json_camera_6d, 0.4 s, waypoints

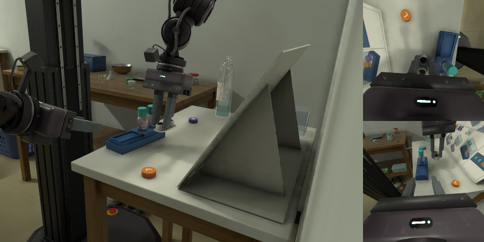R -193 7 576, 50 14 86, 83 21 -52, 42. L -49 2 684, -18 98 11, -83 -21 51, 23. Base. Camera 289, 5 -95 -31
{"right": {"position": [-0.193, 0.007, 0.576], "rotation": [0.253, -0.967, 0.008, 0.829, 0.212, -0.517], "gripper": 0.042}, "left": {"position": [-0.049, 0.002, 0.684], "rotation": [-0.522, -0.003, -0.853, -0.834, -0.207, 0.512], "gripper": 0.023}, "base": [0.000, 0.000, 0.000]}

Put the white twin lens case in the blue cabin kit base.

{"right": {"position": [-0.193, 0.007, 0.576], "rotation": [0.253, -0.967, 0.009, 0.829, 0.212, -0.518], "gripper": 0.042}, "left": {"position": [-0.107, -0.009, 0.651], "rotation": [-0.534, -0.007, -0.846, -0.826, -0.212, 0.523], "gripper": 0.000}, "base": [0.000, 0.000, 0.000]}
